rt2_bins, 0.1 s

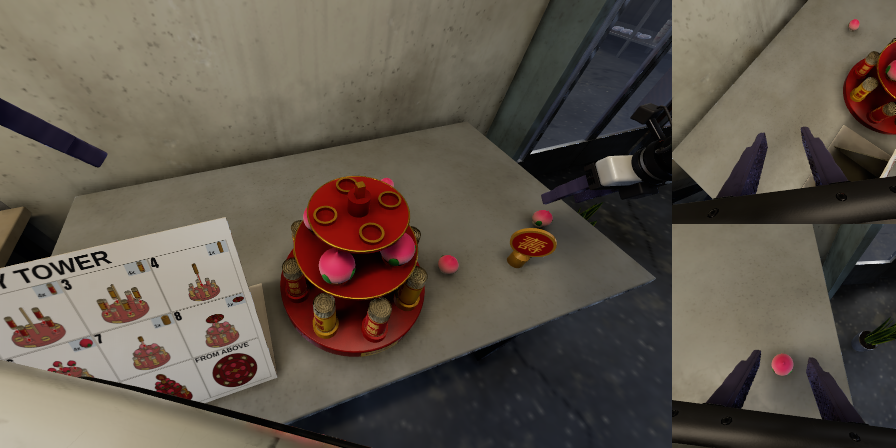R 691 -401 104, 44 14 -89, 28 -96 -1, 67. L 393 441 312, 44 -13 -89, -26 -96 1, 50. Base. Head 12 50. Camera 145 16 543, 63 13 -77, 21 -98 0

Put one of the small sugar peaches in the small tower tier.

0 129 129 123 127 130 126 121 127 139 124 128 128 128 155 128 128 128 128 128
